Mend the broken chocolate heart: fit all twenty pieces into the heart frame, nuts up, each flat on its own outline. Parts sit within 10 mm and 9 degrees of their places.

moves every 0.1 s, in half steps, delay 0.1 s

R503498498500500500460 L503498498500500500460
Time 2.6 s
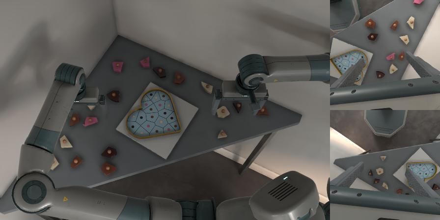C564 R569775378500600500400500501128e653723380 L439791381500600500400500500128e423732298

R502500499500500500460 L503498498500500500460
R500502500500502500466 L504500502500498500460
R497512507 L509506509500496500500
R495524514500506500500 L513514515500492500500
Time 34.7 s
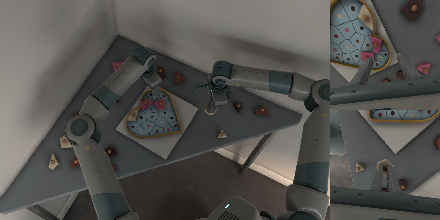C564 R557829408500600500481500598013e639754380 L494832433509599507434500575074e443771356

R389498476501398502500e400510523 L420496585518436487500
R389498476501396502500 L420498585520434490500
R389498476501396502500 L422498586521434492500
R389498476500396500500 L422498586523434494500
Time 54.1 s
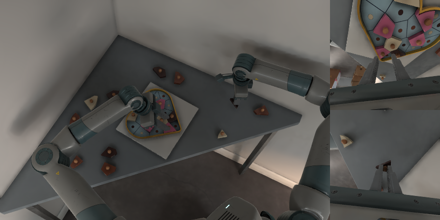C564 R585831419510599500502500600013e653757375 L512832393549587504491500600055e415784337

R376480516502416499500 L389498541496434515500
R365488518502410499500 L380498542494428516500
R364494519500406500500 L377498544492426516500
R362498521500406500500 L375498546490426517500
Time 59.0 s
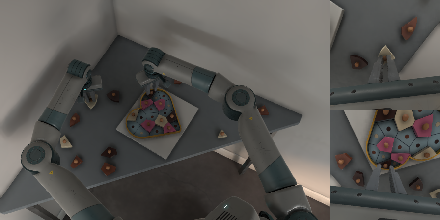C564 R497834433495599509413500450025e573766381 L433837423498599511401500484013e411773334

R512486526507500503540 L553454464500534500500
R516490543509500506540 L580464447500550500500
R520494552513500508540 L600470433500566500500
R522496561514500509516 L616478421498576501500
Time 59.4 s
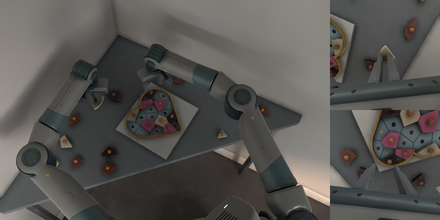C564 R498831438493599513413500450065e573764381 L442830417500599511400500506013e409770332

R522498565514500509500 L625486417497584500500e499500498
R524500567516500508500 L630494414497586500500e502502503
R524500567516500508500 L630498414499588498500e511498512
R522502565516500508500 L628500415499584498500e514502517
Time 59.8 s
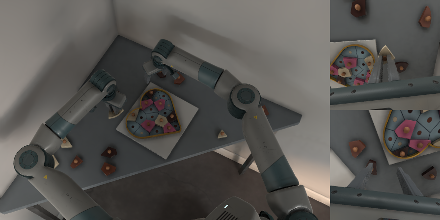C564 R502831449488597521413500450074e577765382 L462828404505599509414499551013e408769330

R522504561514500509500 L622502419499580498500
R517502552513500508500 L605504430499570498500
R516502543512502506500 L587508442497556500500
R511500529 L560506460499540498500
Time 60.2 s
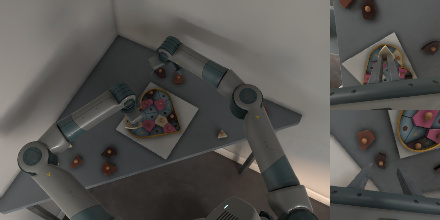C564 R505832460483594528413500450074e579767383 L481829391508599506445499583013e410770333

R507498517505500504500 L538504475499524498500
L518502487500512500500
R503498500 L510500493
R503498498
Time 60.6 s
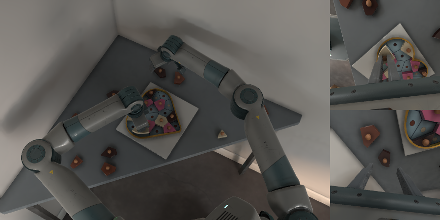C564 R505833463482593531413500450074e580768383 L487830387510599504458500591013e412771335

hold
hold
R504512499500500500460 L500512500
R506526501500500500460 L500524500
R506538501500500500460 L500534500
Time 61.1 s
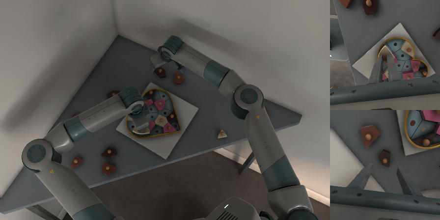C564 R506833463482593531413500450074e580768383 L488830387509599505458500591013e412771335

R504540499500500500480 L500534500
R503530498 L502528499
R503518498 L503522498
R502508496 L503516498
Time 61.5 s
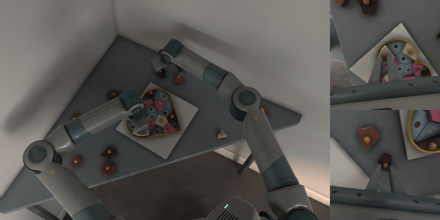C564 R506840464482593531413500450024e579772383 L487836387509599504458500591013e412774335

R503502498500500500486 L503510498
L503506498
R503498498500500500496 L503502498500500500513
hold
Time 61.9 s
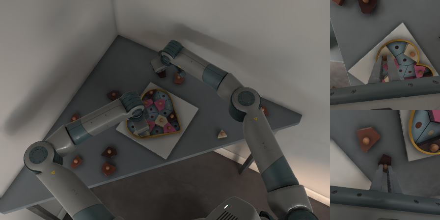C564 R506841464482593531413500450013e579773383 L488839387509599505458500591013e412776335

R502498496500500500496 L502498499
hold
R502496496 L502494499
R502484496 L500480497
R502470496 L500464497
